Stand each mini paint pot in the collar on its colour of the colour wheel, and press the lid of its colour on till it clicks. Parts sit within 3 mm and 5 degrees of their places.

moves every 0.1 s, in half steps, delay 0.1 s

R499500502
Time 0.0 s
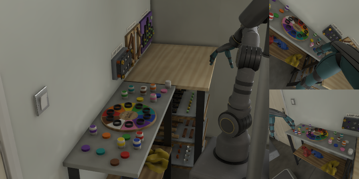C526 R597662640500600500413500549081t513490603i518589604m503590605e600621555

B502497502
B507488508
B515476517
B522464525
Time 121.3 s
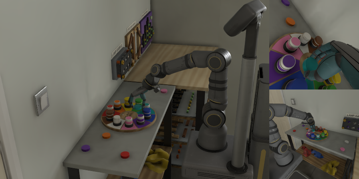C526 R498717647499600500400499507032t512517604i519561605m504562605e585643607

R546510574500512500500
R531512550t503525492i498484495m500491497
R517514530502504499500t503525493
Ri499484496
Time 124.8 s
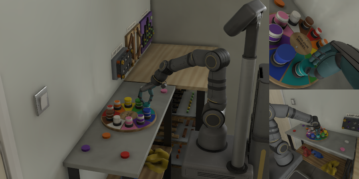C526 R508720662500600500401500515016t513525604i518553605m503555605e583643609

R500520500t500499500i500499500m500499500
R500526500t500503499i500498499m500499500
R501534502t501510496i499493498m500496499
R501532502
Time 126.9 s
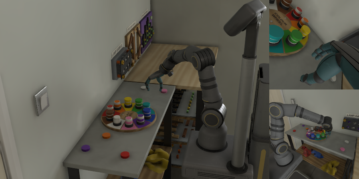C526 R521715692500600500403500524053t513506604i518572605m503572605e570645617

R549504610500512500500
R549508610500510500500
R547518607500510500500
R543528599501510502500
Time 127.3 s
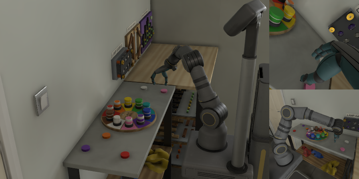C526 R530716712500600499405500530053t513506605i518572605m503572605e561652629

R534540576
R523548553503506500500
R513542528
R505532512
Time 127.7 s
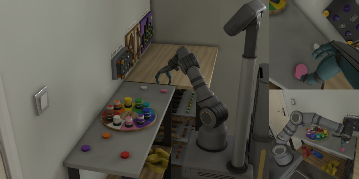C526 R536723725500600500406500534053t513506605i518572605m503572605e559660642

R503518503
R500508500500500500500
hold
hold
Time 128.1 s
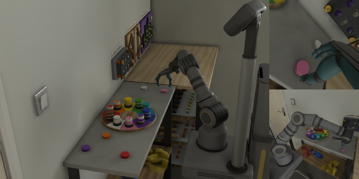C526 R536726726500600500406500535053t513506605i518572605m503572605e558662643

hold
hold
R497500500
R496500498
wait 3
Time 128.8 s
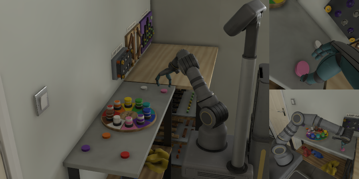C526 R536726726500600500406500535053t513506605i518572605m503572605e558662643

R499518498
R499536498
R497546500
R497542500
R500528500e489512506
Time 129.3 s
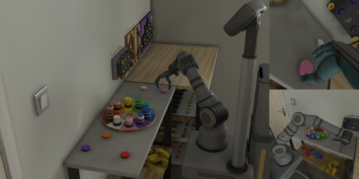C526 R536731725500600500406500535053t513506605i518572605m503572605e558663644

R500516500t500503500i500497500m500497500e490508503
R500508500t500509500i500491500m500492500e494504502
Rt500512500i500488500m500488500
Rt500511500i500489500m500488500
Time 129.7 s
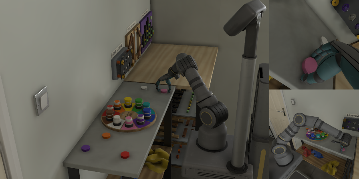C526 R535735725500600500406500535048t513509605i518569605m503570605e556664645

R499500498t501515498i500491499m500495499
R497488500t503530490i499483495m500493497
R496472498t505542482i499476491m500490495
R495446491500498500500t504539483i499475490m501488495
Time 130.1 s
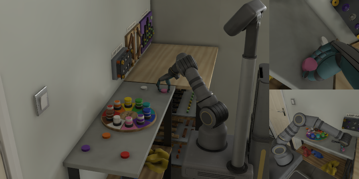C526 R535735725500600500406500535033t513516604i518561605m503562605e557664645

R489428478t504538483i499471489m501484495
R476424452499492498500t503537484i499472490m501485496
R460432427500488500500t503534486i499475492m501486496
R448452406500484500500t502529490i499479494m501490498
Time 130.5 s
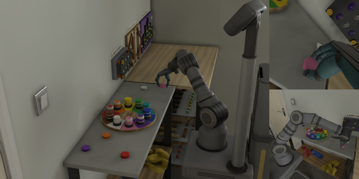C526 R534724722500600500406500533031t513518604i518561605m503562605e558659640

R443470394500484500500t501524493i501483496m501492498
R442486389499482498500t500519495i500486497m501493499
R441494388499482498500t500516496i500488497m501494498
R440498386497482500500t500513497i499490498
